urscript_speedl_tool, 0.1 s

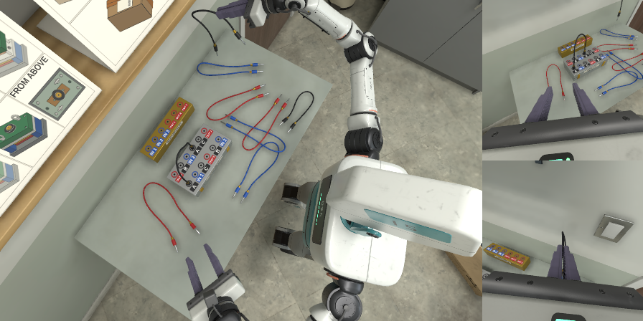R -67 709 656, -83 50 24, 27 0 96, 4. L -121 768 -99, -42 71 57, 80 0 60, 50. Base. Camera 1085, 0 97 22, 100 0 0

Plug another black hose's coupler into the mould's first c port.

speedl(in_tool([0.000, 0.000, 0.000, 0.00, 0.00, 0.00]), a=5) # right
rq_move(255) # right
speedl(in_tool([0.000, 0.000, 0.000, 0.00, 0.00, 0.00]), a=5) # left
rq_move(155) # left
set_base([0.000, 0.000, 0.00])
